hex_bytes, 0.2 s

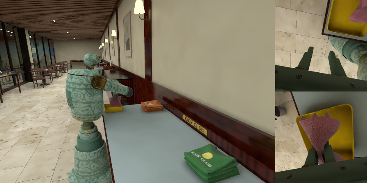R -278 513 1829, -8 94 33, 24 34 -91, 14. L -473 408 1940, 1 100 0, 22 0 -98, 39. Base. Camera 659, -1 23 97, 100 3 0

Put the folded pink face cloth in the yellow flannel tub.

75B72589782D8077FFEBB800800800800800800A4F800800800
